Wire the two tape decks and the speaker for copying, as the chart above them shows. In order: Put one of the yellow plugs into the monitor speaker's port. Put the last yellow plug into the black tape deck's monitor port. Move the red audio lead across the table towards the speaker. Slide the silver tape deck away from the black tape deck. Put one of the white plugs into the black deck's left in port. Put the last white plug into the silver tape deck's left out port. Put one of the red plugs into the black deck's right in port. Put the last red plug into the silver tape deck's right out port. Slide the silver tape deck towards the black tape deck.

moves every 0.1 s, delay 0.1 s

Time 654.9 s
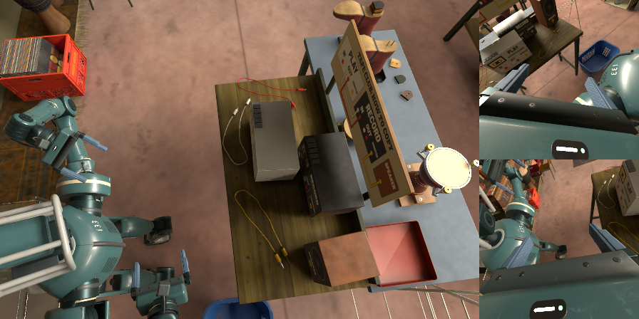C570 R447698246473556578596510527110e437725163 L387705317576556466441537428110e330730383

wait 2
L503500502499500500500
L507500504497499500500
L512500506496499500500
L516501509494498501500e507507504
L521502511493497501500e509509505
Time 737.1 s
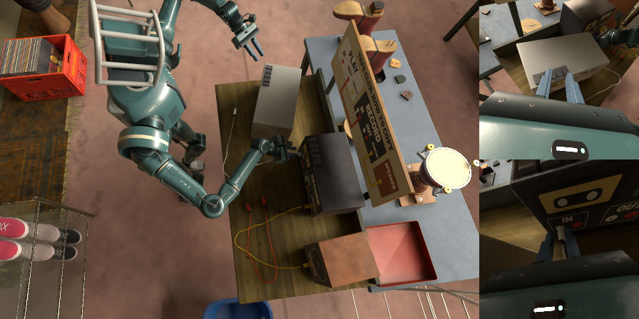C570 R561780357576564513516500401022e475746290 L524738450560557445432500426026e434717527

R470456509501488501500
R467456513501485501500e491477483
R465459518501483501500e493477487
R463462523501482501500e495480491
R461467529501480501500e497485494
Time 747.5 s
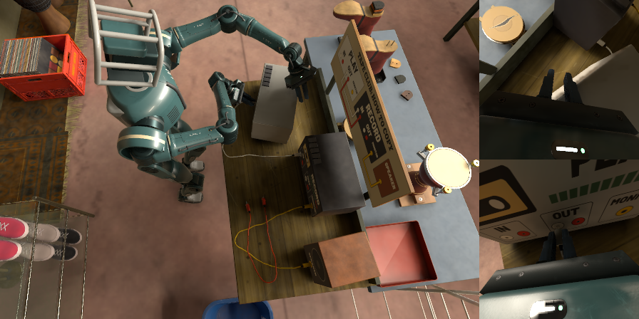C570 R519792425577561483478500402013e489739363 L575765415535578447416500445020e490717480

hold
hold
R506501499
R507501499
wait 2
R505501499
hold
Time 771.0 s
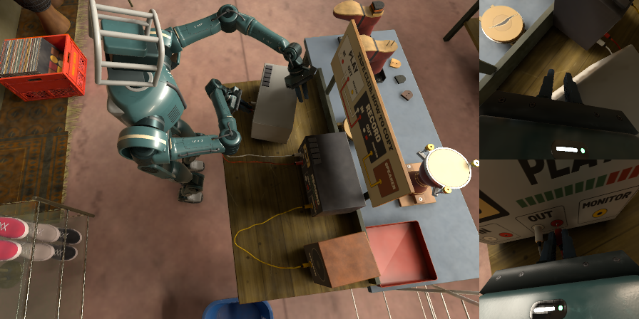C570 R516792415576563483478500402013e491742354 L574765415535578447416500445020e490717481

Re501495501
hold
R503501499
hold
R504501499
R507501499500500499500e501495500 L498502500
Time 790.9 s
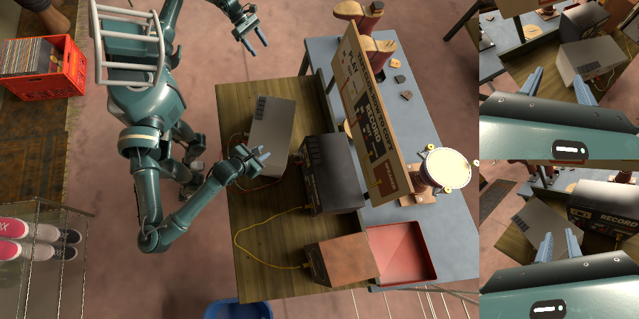C570 R523727336561557554566500425025e435721262 L525727450561558445432501426060e436716527

done
